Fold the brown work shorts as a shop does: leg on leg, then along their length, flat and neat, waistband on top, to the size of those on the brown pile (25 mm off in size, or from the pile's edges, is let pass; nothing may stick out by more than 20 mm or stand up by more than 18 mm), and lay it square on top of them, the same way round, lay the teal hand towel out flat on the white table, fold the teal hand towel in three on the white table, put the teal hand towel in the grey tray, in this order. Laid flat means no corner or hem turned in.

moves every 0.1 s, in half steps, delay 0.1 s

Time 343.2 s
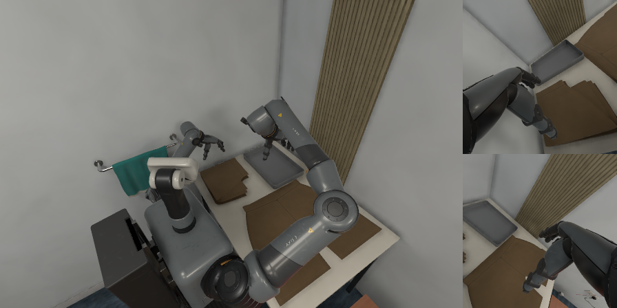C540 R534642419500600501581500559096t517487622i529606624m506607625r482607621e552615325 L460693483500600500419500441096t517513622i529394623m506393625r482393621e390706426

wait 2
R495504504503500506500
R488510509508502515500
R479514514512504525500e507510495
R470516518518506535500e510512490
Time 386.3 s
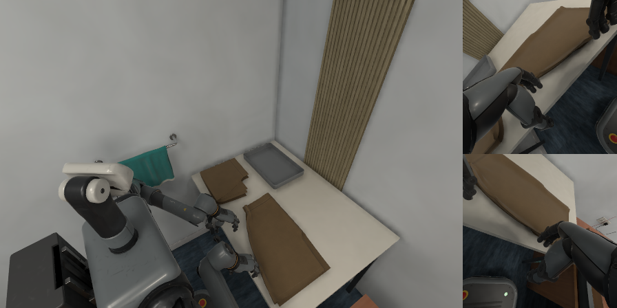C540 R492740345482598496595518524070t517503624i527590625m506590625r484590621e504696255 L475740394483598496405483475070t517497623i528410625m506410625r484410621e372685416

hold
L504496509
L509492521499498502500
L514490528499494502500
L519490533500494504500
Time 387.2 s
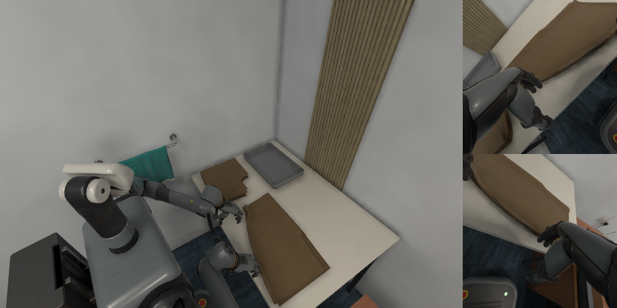C540 R492740345482598496595518524070t517503624i527590625m506590625r484590621e504696255 L481737405480598493407479470070t517497623i528410625m506410625r484410621e379683420

L532494542499492506500
L535498540499492506500
L541500543499494506500
L544502544499494506500e550494513
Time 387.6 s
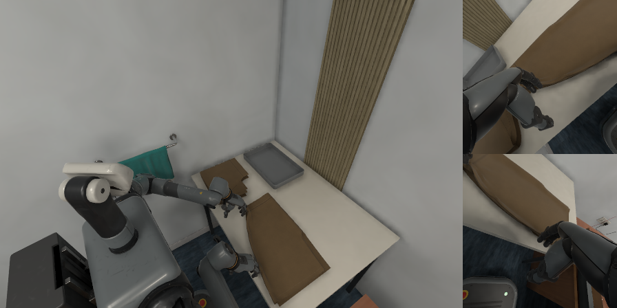C540 R492740345482598496595518524070t517503624i527590625m506590625r484590621e504696255 L488735414476597491410474465070t517497623i528410625m506410625r484410621e388683422

L546504545499496506500
L547506544497496505500
L543508537497496505500
L537510532500496504500
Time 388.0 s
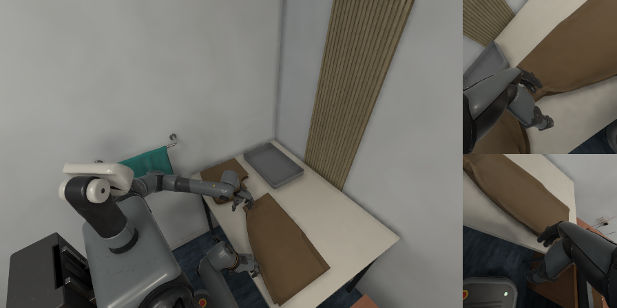C540 R492740345482598496595518524070t517503624i527590625m506590625r484590621e504696255 L498736424471595487413469463070t517497623i528410625m506410625r484410621e400682424

L527514522501496503500
L519520515499498502500
L513528509
L510534507
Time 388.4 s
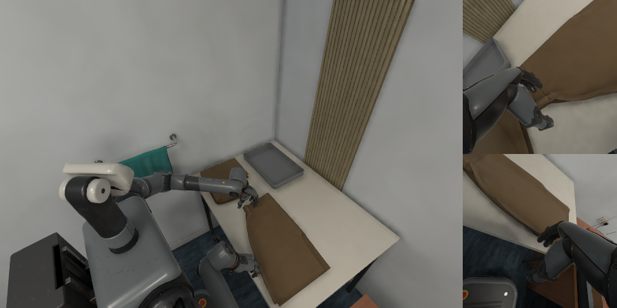C540 R492740345482598496595518524070t517503624i527590625m506590625r484590621e504696255 L503740428469594486414466462070t517497623i528410625m506410625r484410621e406683423

L505536503
L504532502
L502520501
hold
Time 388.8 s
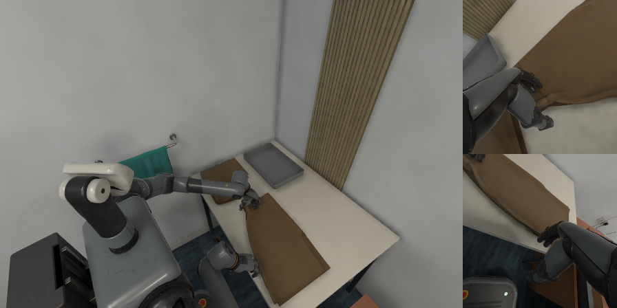C540 R492740345482598496595518524070t517503624i527590625m506590625r484590621e504696255 L504747429469594486414466462070t517497623i528410625m506410625r484410621e408685421

hold
hold
L495500497
L489500494
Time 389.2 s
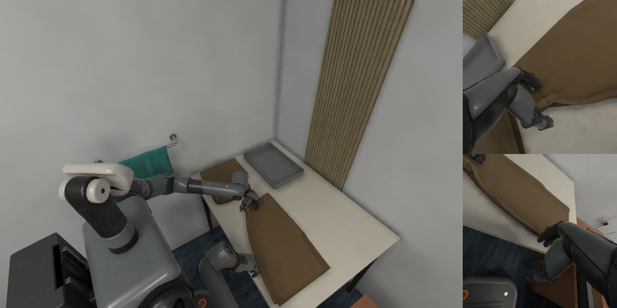C540 R492740345482598496595518524070t517503624i527590625m506590625r484590621e504696255 L504748428469594486414466462070t517497623i528410625m506410625r484410621e407685421

L486500492
L483500493
L483500493
L483500493
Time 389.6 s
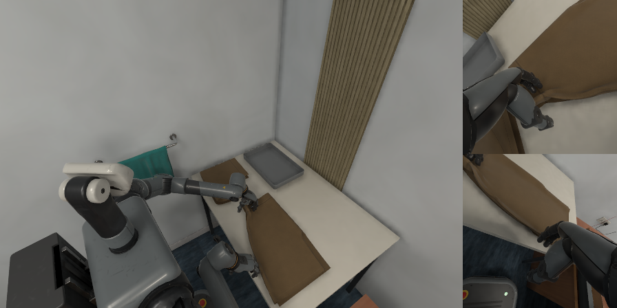C540 R492740345482598496595518524070t517503624i527590625m506590625r484590621e504696255 L501748427469594486414466462070t517497623i528410625m506410625r484410621e404685421

L481500489
L479500489
L478498490
L476498489
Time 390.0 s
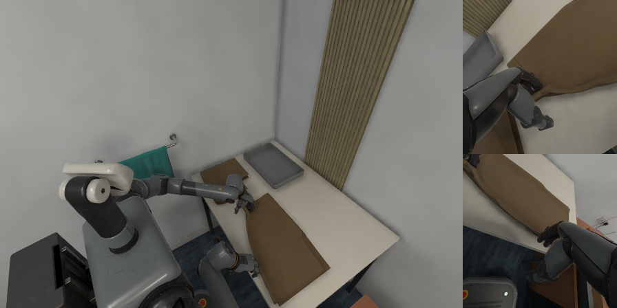C540 R492740345482598496595518524070t517503624i527590625m506590625r484590621e504696255 L497748425469594486414466462070t517497623i528410625m506410625r484410621e399685421

L477498488
L475498487
L474498488
L473502487
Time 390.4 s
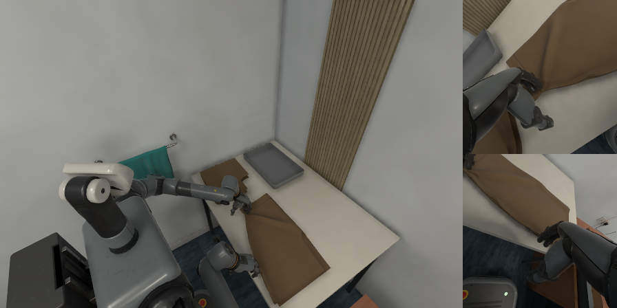C540 R492740345482598496595518524070t517503624i527590625m506590625r484590621e504696255 L491747422469594486414466462070t517497623i528410625m506410625r484410621e394685421

L473502487
L473500487
L474498488
L476498489
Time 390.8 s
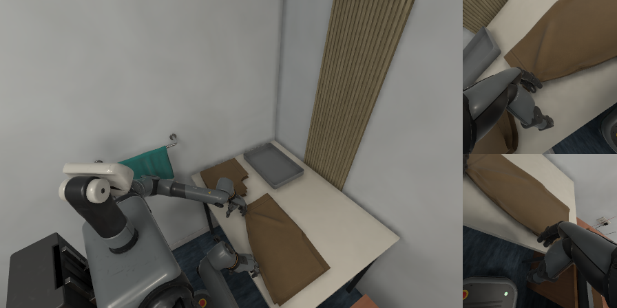C540 R492740345482598496595518524070t517503624i527590625m506590625r484590621e504696255 L485747420469594486414467462070t517497623i528410625m506410625r484410621e388685421

L476494489
L477486488e478488506
L478482490
L481478492
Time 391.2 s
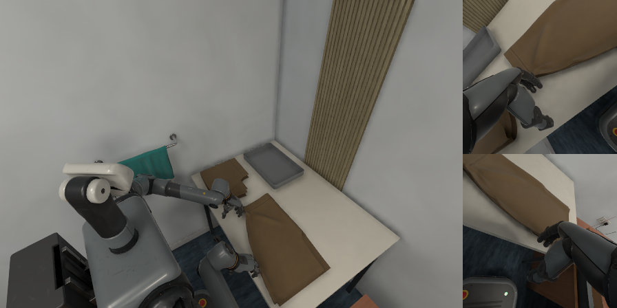C540 R492740345482598496595518524070t517503624i527590625m506590625r484590621e504696255 L480745418469594487414467462070t517497623i528410625m506410625r484410621e383683421

L486478497501500498500
L490478501502502496500
L493480505502504492500
L495480504503506490500
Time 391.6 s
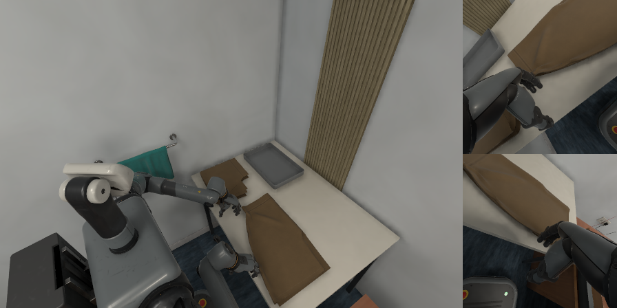C540 R492740345482598496595518524070t517503624i527590625m506590625r484590621e504696255 L478740418473595488412470462070t517497623i528410625m506410625r484410621e379680422

L497480505504506489500
L499480506504506489500
L498482508505506491500
L500484509504504493500
